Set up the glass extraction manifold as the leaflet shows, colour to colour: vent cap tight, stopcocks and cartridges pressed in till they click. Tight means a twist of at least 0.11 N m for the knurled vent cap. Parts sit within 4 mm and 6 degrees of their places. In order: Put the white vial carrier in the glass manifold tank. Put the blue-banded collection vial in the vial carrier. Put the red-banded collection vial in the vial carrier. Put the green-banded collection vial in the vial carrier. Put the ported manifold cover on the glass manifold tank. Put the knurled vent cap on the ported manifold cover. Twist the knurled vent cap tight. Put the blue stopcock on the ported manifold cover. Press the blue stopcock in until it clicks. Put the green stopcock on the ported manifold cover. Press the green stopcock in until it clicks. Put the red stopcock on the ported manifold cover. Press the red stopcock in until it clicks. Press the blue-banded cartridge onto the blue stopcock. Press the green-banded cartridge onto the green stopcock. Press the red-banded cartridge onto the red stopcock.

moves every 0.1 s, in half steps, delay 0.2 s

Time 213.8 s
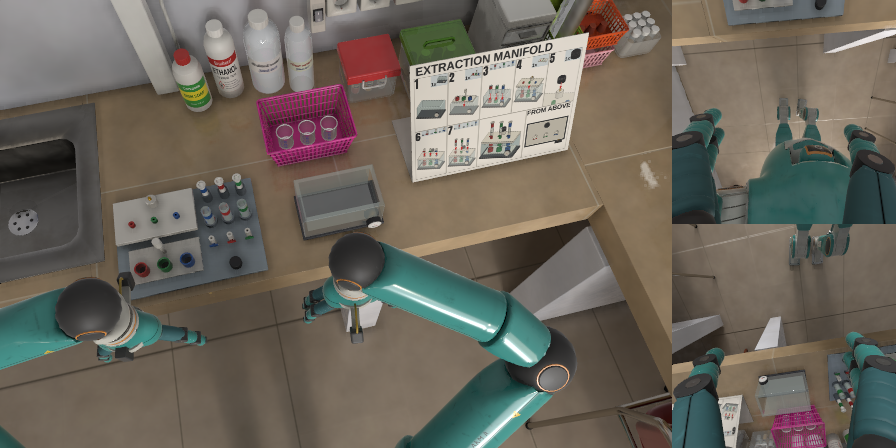C566 R511714309500600499401500490126t500425646i512574647m488574647e575682282 L432709293501600500599499510126t500575645i512426647m488426647e364675271

hold
R500494500e500506509 L500494500e501506510
R501480498e498508521 L501480498e505510525
R499464497502500501500e494502528 L501464498502500501500e507504533
R499450497e492492527 L501450498e511492531
R501444498e489482521 L499444497502500501500e513482523
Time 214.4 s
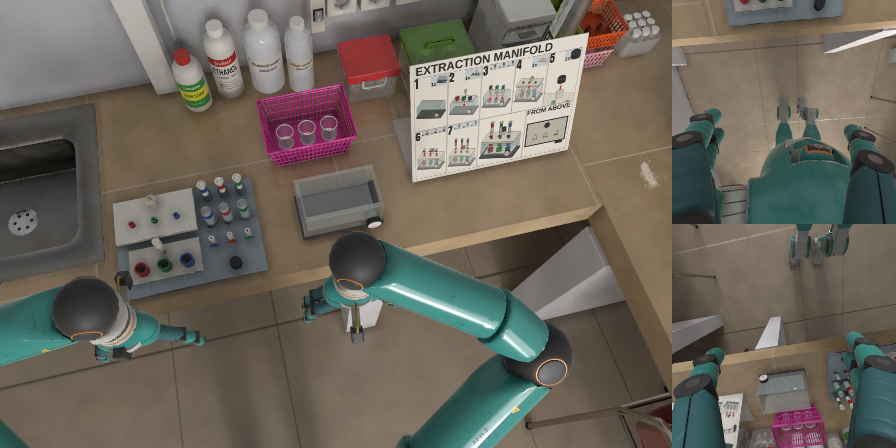C566 R512711309500600500401500490126t500425646i512574647m488574647e575683284 L432706293501600500599499510126t500575645i512426647m488426647e364676273

R501448498500500500500e491470509 L499448497e512478516
R501456498e496460498 L501456498e509474509
R500456500e498454492 L500456500500500500500e505466498
R499460502e498456492 L500460500e502462492
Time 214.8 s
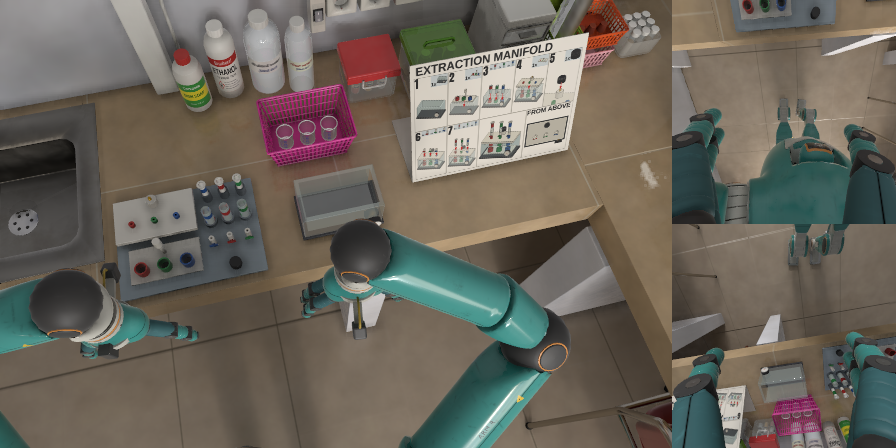C566 R512699308499600501401499490126t500425646i512574647m488574647e573679289 L432695292501600501600499510126t500575645i512426647m488426647e367673278

R499470502e499462493 L499470502e500466491
R500488504498500499500e501476494 L499488506497500501500e498478492
R499504506 L501502507
R500508504497500501500
